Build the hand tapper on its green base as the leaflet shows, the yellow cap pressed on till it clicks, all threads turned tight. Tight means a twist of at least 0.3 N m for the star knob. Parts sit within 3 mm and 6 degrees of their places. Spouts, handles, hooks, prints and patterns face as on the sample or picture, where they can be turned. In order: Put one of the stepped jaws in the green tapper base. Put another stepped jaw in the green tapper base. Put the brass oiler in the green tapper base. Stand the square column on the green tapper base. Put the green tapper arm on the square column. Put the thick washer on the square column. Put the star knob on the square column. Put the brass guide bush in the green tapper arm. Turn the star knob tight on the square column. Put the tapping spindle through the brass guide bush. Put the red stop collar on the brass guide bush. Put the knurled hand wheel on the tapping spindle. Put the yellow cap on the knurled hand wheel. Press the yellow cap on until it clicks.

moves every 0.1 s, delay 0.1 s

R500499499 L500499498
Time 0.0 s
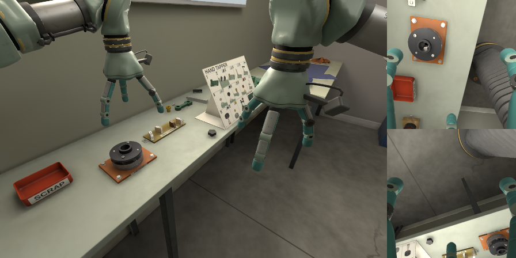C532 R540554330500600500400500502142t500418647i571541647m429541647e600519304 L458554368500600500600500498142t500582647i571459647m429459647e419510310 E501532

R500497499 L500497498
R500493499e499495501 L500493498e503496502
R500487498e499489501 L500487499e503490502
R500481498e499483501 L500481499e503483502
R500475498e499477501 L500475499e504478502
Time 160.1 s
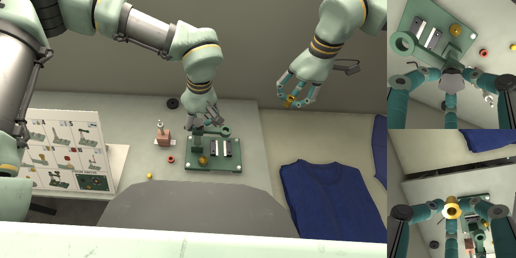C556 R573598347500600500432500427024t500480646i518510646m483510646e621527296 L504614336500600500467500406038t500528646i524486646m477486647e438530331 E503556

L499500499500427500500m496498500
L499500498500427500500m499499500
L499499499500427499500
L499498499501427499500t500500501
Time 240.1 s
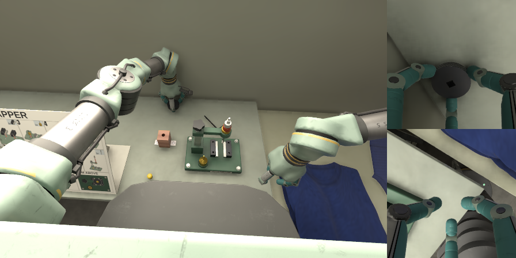C556 R561636301499600500493500400034t500475647i522512647m479512647e626551295 L477660396500600505507505400052t500533646i530484646m470483646e456575330 E503556

hold
L499491496e485492506
L502480494
L509468486501501500500
L516459477
L522455467500502500500
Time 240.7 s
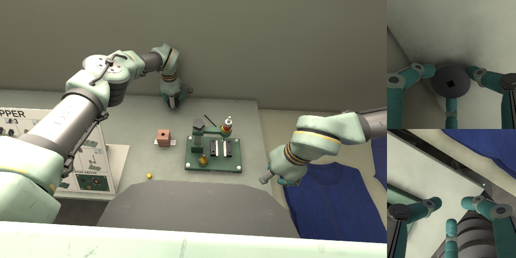C556 R561635300499600500493500400034t500475647i522512647m479512647e626549294 L479652393500600506507506400052t500533646i530483646m470483646e446563332 E503556

L527455461
L530456458499502500500i481508493m518511493
L531457458499502500500
L530458459499502500500
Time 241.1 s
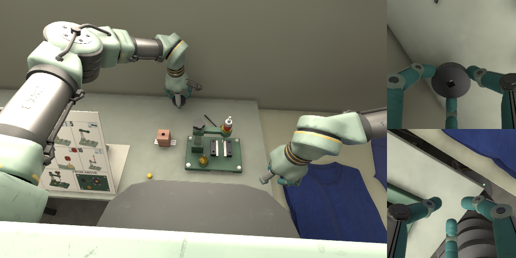C556 R561635301499600500493500400034t500475647i522512647m479512647e626549294 L488638382500600506505506400052t500533646i530483646m469483646e440549334 E503556

L530458460499502500500
L530457459499502500500
L531457459499502500500
L531457459500502500500
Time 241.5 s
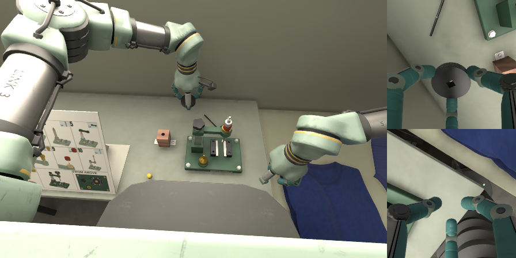C556 R561635301499600500493500400034t500475647i522512647m479512647e626549294 L499624369500600505503505400052t500533646i530483646m469483646e442537333 E503556

L531458459500502500500
L531457459
L531457459499502500500
L530457460499502500500
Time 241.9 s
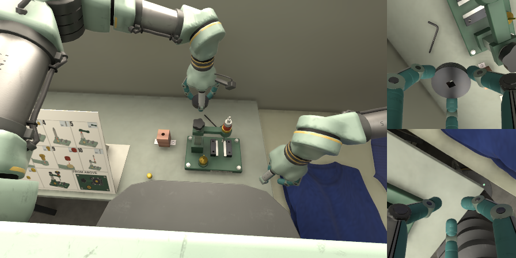C556 R561635301499600500493500400034t500475647i522512647m479512647e626549294 L509610355500600506501506400052t500533646i530483646m469483646e447526331 E503556

L530458460499503500500
L528463462
L525469466500502500500
L518480473
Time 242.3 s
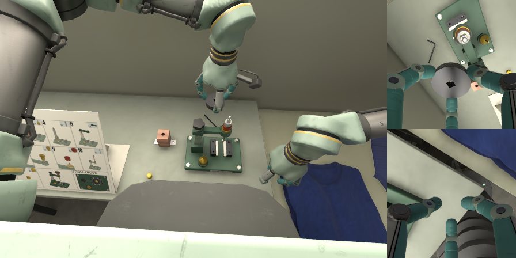C556 R561635301499600500493500400034t500475647i522512647m479512647e626549294 L520597343500600505498505400052t500533646i530483646m469483646e453517328 E503556

L513488482500501500500
L506495489
L502498495499501499500
hold
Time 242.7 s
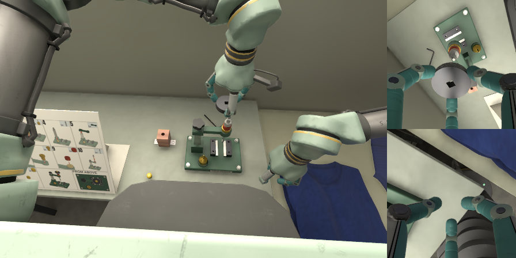C556 R561635301499600500493500400034t500475647i522512647m479512647e626549294 L524593337500600505497505400052t500533646i530483646m469483646e456515327 E503556

hold
L499498499500500500500
L499498498t500487496i482510493m519509493
L500499497
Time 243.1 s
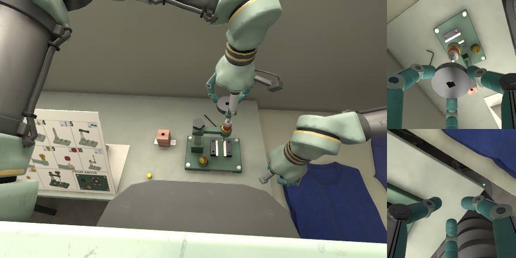C556 R561635301499600500493500400034t500475647i522512647m479512647e626549294 L524593337500600504496504400052t500533646i530483646m469483646e456515327 E503556

L503503495501501500500
L506507493501502500500
L508510491502503500500
L507511492
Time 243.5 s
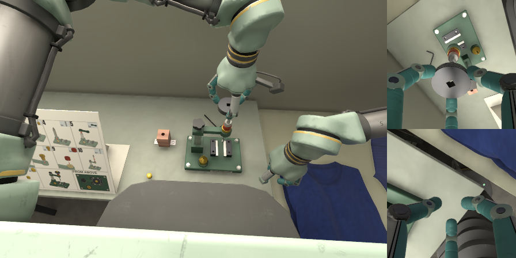C556 R561635301499600500493500400034t500475647i522512647m479512647e626549294 L526595336500600505495505400052t500533646i530483646m470483646e458516327 E503556

L505512494
L501514496
L499516498
L498515499
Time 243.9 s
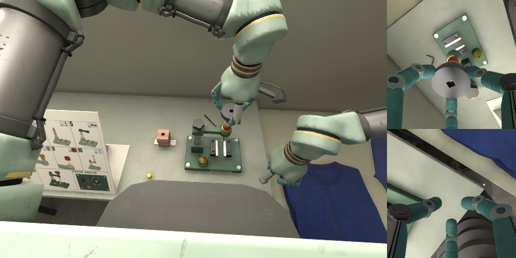C556 R561635301499600500493500400034t500475647i522512647m479512647e626549294 L527599334500600506494506400052t500533646i530483646m470483646e460519328 E503556

L498512499
L499508498
L499506498
L499506499
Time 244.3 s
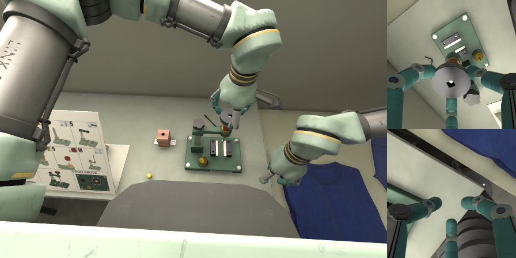C556 R561635301499600500493500400034t500475647i522512647m479512647e626549294 L527604334500600506494506400052t500533646i530483646m470483646e461522328 E503556

L499506499
L499506499
L499505499i481508493m518510494
L498503499
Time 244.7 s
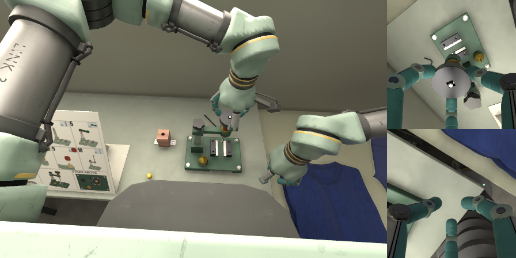C556 R561635301499600500493500400034t500475647i522512647m479512647e626549294 L528606334500600506494506400052t500533646i530483646m470483646e461523329 E503556

hold
hold
hold
hold
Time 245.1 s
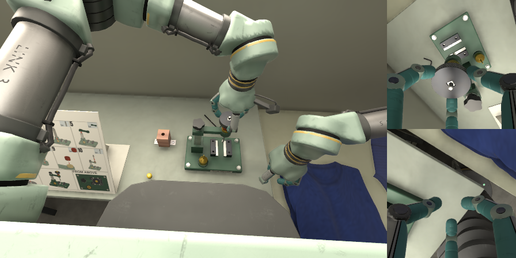C556 R561635301499600500493500400034t500475647i522512647m479512647e626549294 L527607334500600506494506400052t500533646i529483646m469483646e461524329 E503556

hold
L498500499
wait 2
L498500499500498500500
L499500499500497500500t500490497i486507495m515507495
L499500499500496500500t500497499i495503499m505503499
L499500499t500501500i501500500m499500500
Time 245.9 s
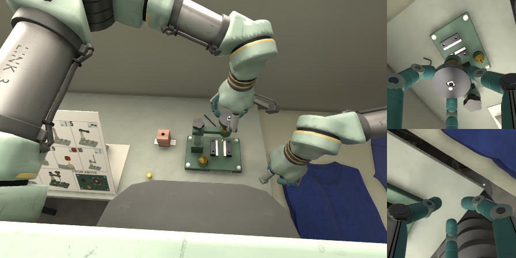C556 R561635301499600500493500400034t500475647i522512647m479512647e626549294 L527607334500600506496506400052t500533646i530483646m469483646e461524329 E503556

Lt500502500i502499500m498499500
Lt500503500i502498500m497499500
Lt500504500i503498500m497498500
Lt500506500i504497500m496497500
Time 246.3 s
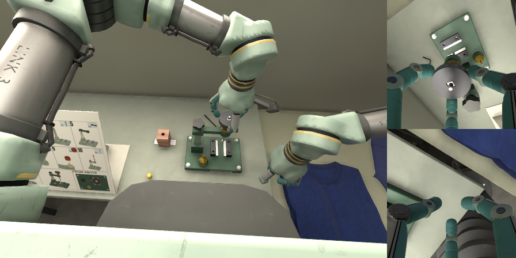C556 R561635301499600500493500400034t500475647i522512647m479512647e626549294 L527608334500600506497506400058t500536646i532482646m466482647e461524329 E503556

Lm498498500
hold
hold
Lt500501501
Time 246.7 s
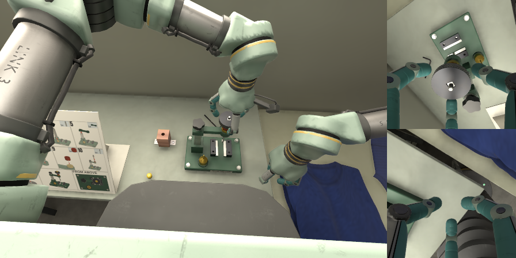C556 R561635301499600500493500400034t500475647i522512647m479512647e626549294 L527608334500600506497506400067t500542647i536479646m464480647e461524329 E503556

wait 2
L499488499
L496477498t500495500i497502501m504502500
L483470493t500487500i490506501m511506500
L467472486500501500500t500487500
L451481481499501500500t500488500i489506500m511506500
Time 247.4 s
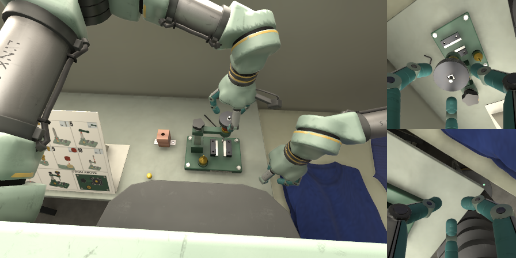C556 R561635301499600500493500400034t500475647i522512647m479512647e625549294 L525601333500600506497506400053t500534647i531482647m470483647e456518328 E503556

L441490478t500496499i496503499m504502499
L437501477t500492497i490506496m510506496
L438509477t500498499i498502499m502501499
L441519477498501501500t500493498i492504497m507504498
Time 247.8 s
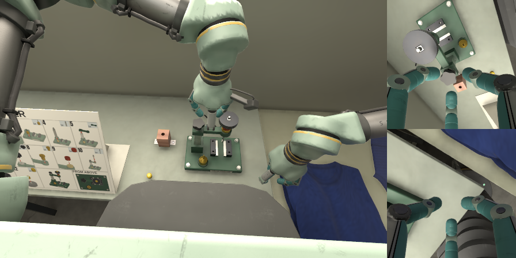C556 R561635301499600500493500400034t500475647i522512647m479512647e626549294 L506598327500600506496506400032t500524645i521488645m479488645e438515327 E503556

L445528478t500502501i501499502m498499502
L449537480t500498500i497502500m503501500
L453543482499500500500t500503502i503498502m497498502
L457548484499500500500t500502501
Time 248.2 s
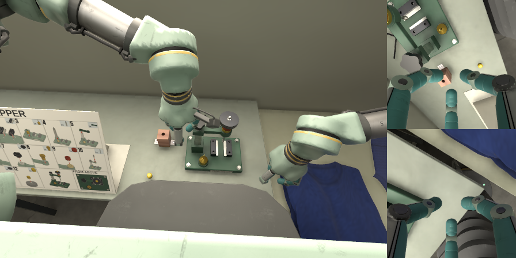C556 R561635301499600500493500400034t500475647i522512647m479512647e626549294 L488608320500600504495504400028t500522645i519489645m481489645e424522327 E503556

L459550485
L461552485499501500500
L462552485499501500500
L463553485499501500500
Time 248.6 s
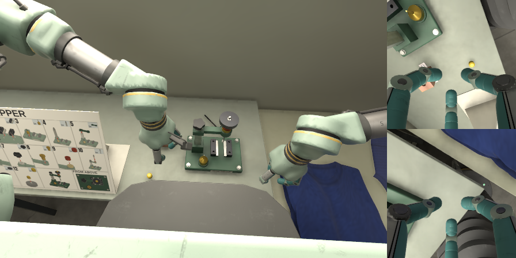C556 R561635301499600500493500400034t500475647i522512647m479512647e626549294 L475625315500600503495503400033t500525646i521488646m479487646e414534326 E503556

L464552486499501500500
L469547488e473542491
Re499500502 L475540490499500500500e475542489
L484530493499500500500e483533491
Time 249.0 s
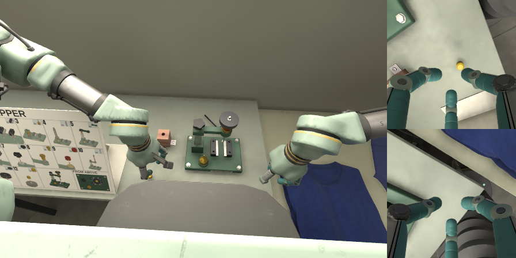C556 R561635301499600500493500400034t500475647i522512647m479512647e626549294 L464643311500600501494501400033t500525646i521488646m479487647e405548324 E503556

L491521496e490523494
L496510498
L499504499
hold
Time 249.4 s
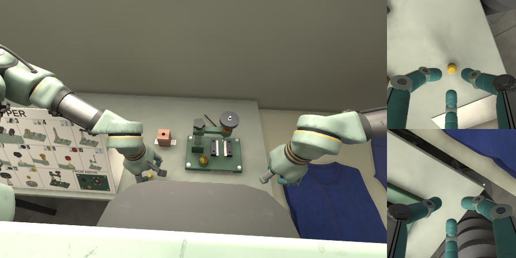C556 R561635301499600500493500400034t500475647i522512647m479512647e626549294 L461650310500600501494501400033t500525646i521488646m479487647e402554322 E503556

hold
hold
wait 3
L501499499
hold
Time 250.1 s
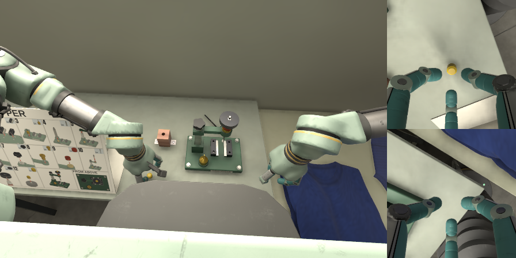C556 R561635301499600500493500400034t500475647i522512647m479512647e626549294 L461650310500600501494501400033t500525646i521488646m479487647e402554322 E503556

hold
hold
hold
L500509498
L500519498
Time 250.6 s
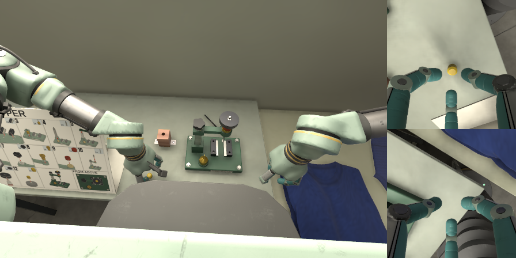C556 R561635301499600500493500400034t500475647i522512647m479512647e626549294 L461650310500600501494501400033t500525646i521488646m479487647e403555322 E503556

L499523497
L499519498
L499511498
hold
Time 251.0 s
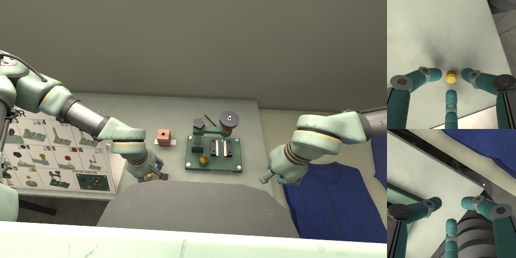C556 R561635301499600500493500400034t500475647i522512647m479512647e626549294 L461657310500600500494500400033t500525646i521488646m479487647e404560322 E503556

hold
L500499499499500500500t500496500i497502500m503502500
Lt500495500i496502500m504503500
Li496503500
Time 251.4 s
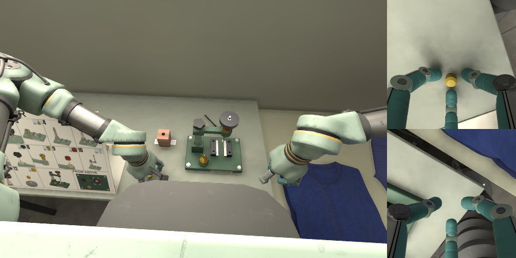C556 R561635301499600500493500400034t500475647i522512647m479512647e626549294 L461658310500600500494500400030t500523646i520488646m480488647e404560322 E503556

Lt500495500i496503500m504503500
Lt500495500i496503500m504502500
Lt500495500i496502500m504502500
Lt500495500i496502500m505502500
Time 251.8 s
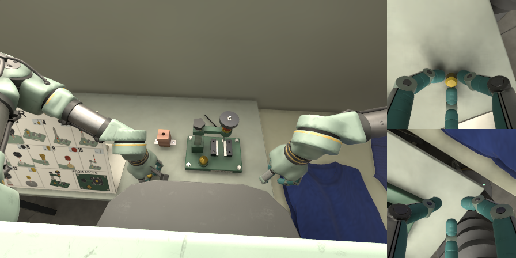C556 R561635301499600500493500400034t500475647i522512647m479512647e626549294 L461658310500600500494500400019t500517647i515491647m484491647e404560322 E503556

Lt500495500i496502500m504502500
Lt500499499i498501499m502501499
Lt500496497i494504496m506504496
Lt500493496i489506494m510506494
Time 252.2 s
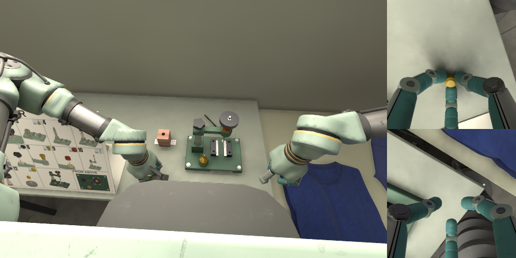C556 R561635301499600500493500400034t500475647i522512647m479512647e626549294 L461658310500600500494500400015t500515647i514492647m486492647e404560323 E503556

Lt500490495i487507493m512507493
Lt500491496
Li488506494
hold
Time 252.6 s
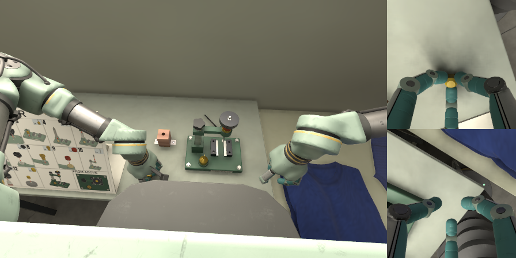C556 R561635301499600500493500400034t500475647i522512647m479512647e626549294 L461658310500600500494500400013t500514646i513493646m487493646e404560322 E503556

hold
L501489500
L505477501
L514463505
L525454508
L534450511
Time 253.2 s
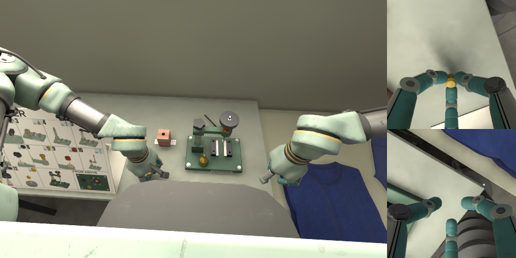C556 R561635301499600500493500400034t500475647i522512647m479512647e626549294 L464650311500600500494500400013t500514646i513493646m487493646e406553324 E503556

L539450513
L541451514
L541452514
L541452514
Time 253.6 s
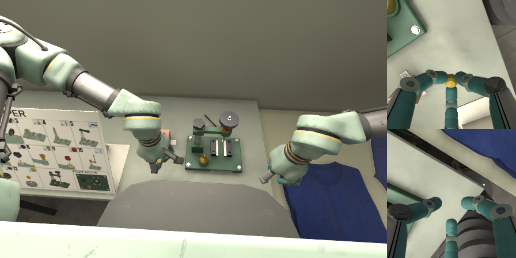C556 R561635301499600500493500400034t500475647i522512647m479512647e626549294 L476634316500600500494500400013t500514646i513493646m487493646e416542328 E503556

L540452513
L540451514
L541451514
L541452514
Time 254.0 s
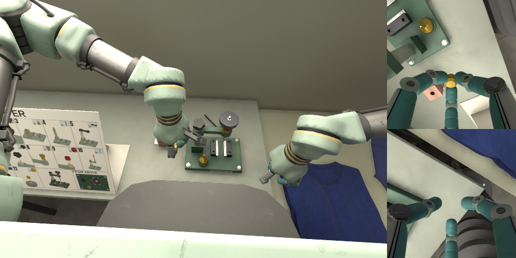C556 R561635301499600500493500400034t500475647i522512647m479512647e626549294 L490618321500600500494500400013t500514646i513493646m487493646e427531330 E503556

L542453514
L543455515
L545458516501500499500
L549465517
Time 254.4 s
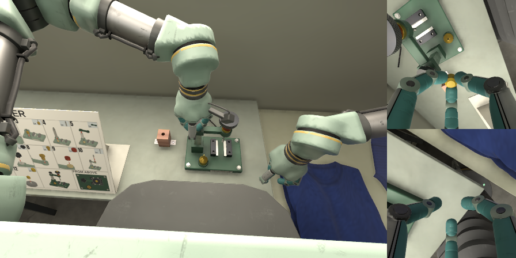C556 R561635301499600500493500400034t500475647i522512647m479512647e626549294 L504603326500600500494499400013t500514646i513493646m487493646e439521329 E503556

L551474518
L548486517
L541497514
L528504509
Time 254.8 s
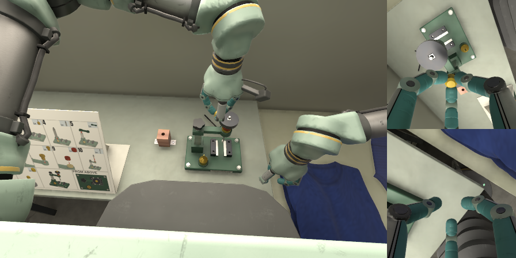C556 R561635301499600500493500400034t500475647i522512647m479512647e626549294 L521595332500600500494500400013t500514646i513493646m487493646e454519328 E503556

L516508505
hold
hold
hold
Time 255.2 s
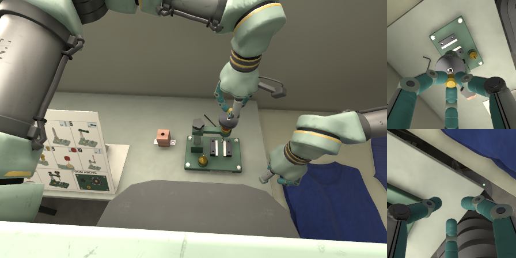C556 R561635301499600500493500400034t500475647i522512647m479512647e625549295 L527597334500600500494500400013t500514646i513493646m487493646e458521328 E503556

L499499499
hold
hold
L499503499
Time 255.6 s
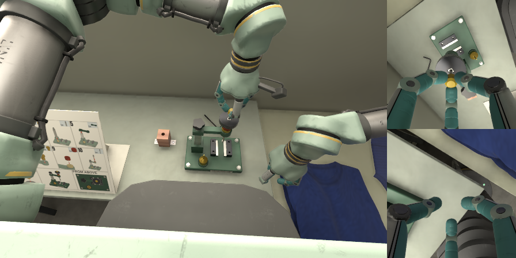C556 R561635301499600500493500400034t500475647i522512647m479512647e626549294 L527597334500600500494500400013t500514646i513493646m487493646e459521329 E503556

L499506499
L499509499
L499509499
L499508499
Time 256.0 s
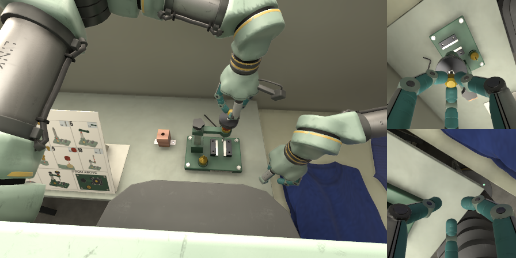C556 R561635301499600500493500400034t500475647i522512647m479512647e626549294 L527599334500600500494500400013t500514646i513493646m487493646e459523329 E503556

L499506499
L498505499
L498505499
L498505499
